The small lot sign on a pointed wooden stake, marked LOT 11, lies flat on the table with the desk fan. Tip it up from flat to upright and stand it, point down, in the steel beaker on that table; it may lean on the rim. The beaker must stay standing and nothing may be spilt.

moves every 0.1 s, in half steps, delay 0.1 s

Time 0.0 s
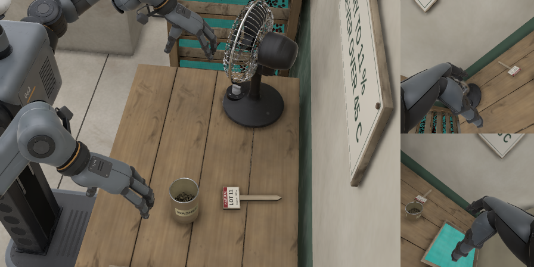C551 R458705380501600500599499486096t517487622i529606624m506607625r482607621e369718363 L492720502499600501401499515096t517513622i529394623m506393625r482393621e443707587

hold
Lt507496501i500497499m500499500
Lt537474501i501488494m500491498r500496499
Lt558444488i503473483m500475493r499487495
Lt550419468i504469477m500467487r497473485
Lt511413454i503477481m500471484r497470480
Lt483436463m500479484
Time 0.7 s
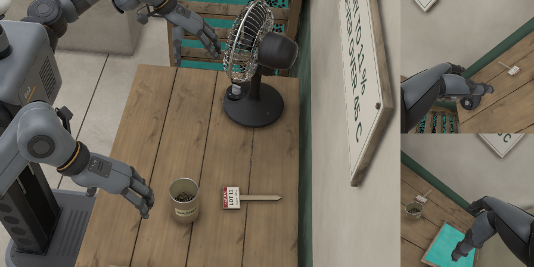C551 R458705380501600500599499486096t517487622i529606624m506607625r482607621e369718363 L492720502499600501401499515074t577461611i531372611m506369618r481378615e443707587

Lt481470483i501494494m500491491
Lt488491497m500499499r500498498
Lt495504507i499505504m500531519r501512510
Lt490511513i498513511m500584513r506559521
Lt483517516i497526518m500603471r509597492
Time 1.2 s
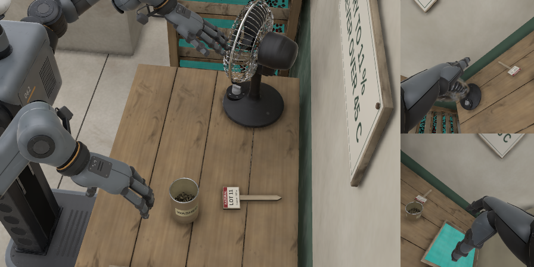C551 R458705380501600500599499486096t517487622i529606624m506607625r482607621e369718363 L492720502499600501401499515019t561402580i532364604m506370618r479366607e443707587

Lt477515511i498520513m500572442r507585450
Lt484513508i499514507r503542440
Lt491505501i499507503m500502479
Lt497504502m500500494
R500500500 Lt498502501
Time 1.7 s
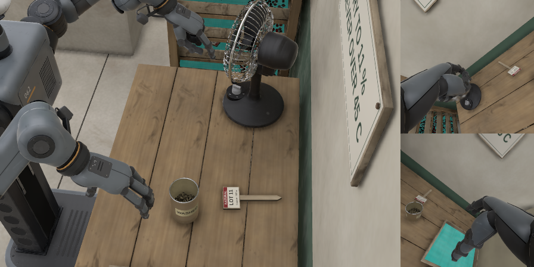C551 R458705380501600500599499486096t517487622i529606624m506607625r482607621e369718363 L492720502499600501401499515000t538421595i530389620m506460567r487463562e443707587

L507512491500502500500
L517530477500506500500t499500499
L528548461500512500500
L537562450500516500500
L538572447500516500500
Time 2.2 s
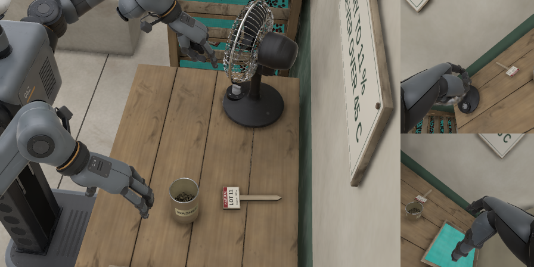C551 R458705380501600500599499486096t517487622i529606624m506607625r482607621e369718363 L496726497499600501402499519000t536422595i529390621m506460565r487462559e446710584

L536576448498516498500
L535578450498518498500
L535578450500518498500
L535580452500518498500e516532473
L533582454498518498500
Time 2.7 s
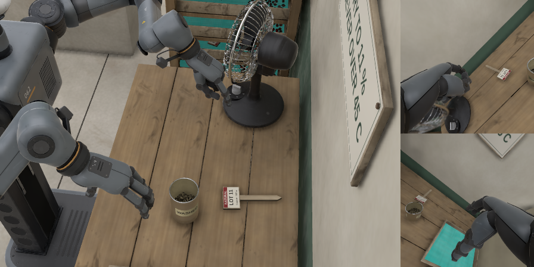C551 R458705380501600500599499486096t517487622i529606624m506607625r482607621e369718363 L505747483499600501406499535000t535422595i529390621m506460565r487462559e453720575

L532582457498520500500
L530584459500520500500
L528586459500520498500
L528586461498520498500
L527588463498520498500
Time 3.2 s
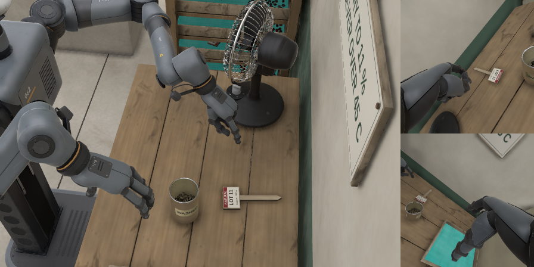C551 R458705380501600500599499486096t517487622i529606624m506607625r482607621e369718363 L514769471499600501415499552000t535422595i529390621m506460565r487462559e456730566

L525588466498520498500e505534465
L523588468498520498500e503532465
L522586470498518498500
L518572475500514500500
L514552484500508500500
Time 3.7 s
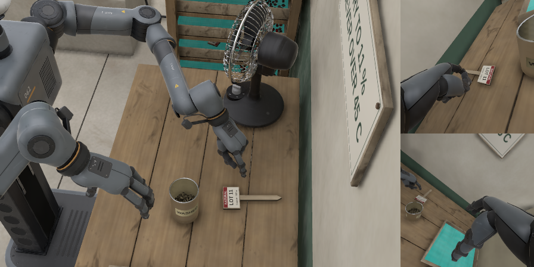C551 R458705380501600500599499486096t517487622i529606624m506607625r482607621e369718363 L521794461500600500426500567000t535422595i529390621m506460565r487462559e457741556

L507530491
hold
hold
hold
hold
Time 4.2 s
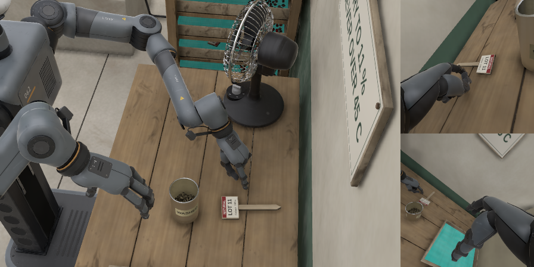C551 R458705380501600500599499486096t517487622i529606624m506607625r482607621e369718363 L522801459500600500428500570000t535422595i529390621m506460565r487462559e457744552

L501500496
L502500475500506500500
L504500451498514498500
L507500426497522496500
L508502412497530496500
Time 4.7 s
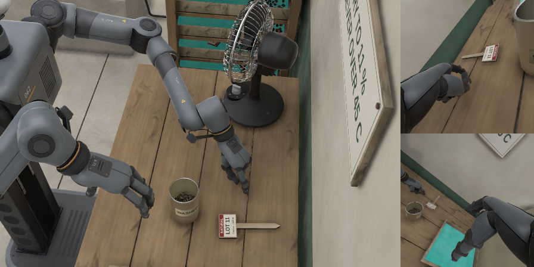C551 R458705380501600500599499486096t517487622i529606624m506607625r482607621e369718363 L523802453500600499432500573000t535422595i529390621m506460565r487462559e457744547

L507502416498532498500
L507500430498530498500
L505500453497522496500
L502500471498514498500
L502500488
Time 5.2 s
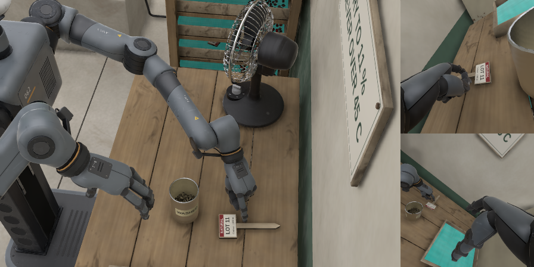C551 R458706380501600500599500485096t517487622i529606624m506607625r482607621e369718363 L525802433501600497454503589000t535422595i529390621m506460565r487462559e454742522

L501500496500502498500
hold
L501500504500500500500
hold
L500500500
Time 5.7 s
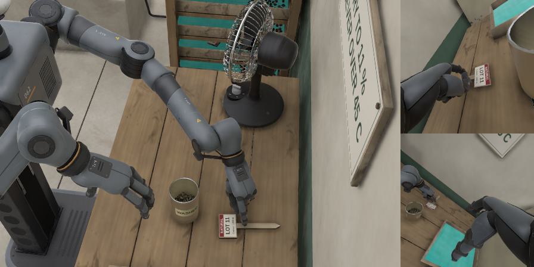C551 R458705380501600500599499486096t517487622i529606624m506607625r482607621e369718363 L525802431502600497456504590000t535422595i529390621m506460565r487462559e453742519

L499502492496502499500
L500504486491504495500
L499510484487506494500
L499510484483508493500
L500508488485508494500
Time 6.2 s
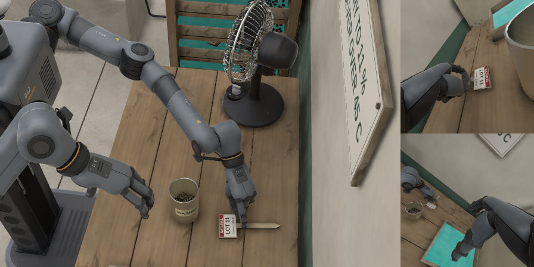C551 R458705380501600500599499486096t517487622i529606624m506607625r482607621e369718363 L525803428505599489460512591000t535422595i529390621m506460565r487462559e453745519

L501506494489506496500
hold
hold
hold
L500500500
L498504500
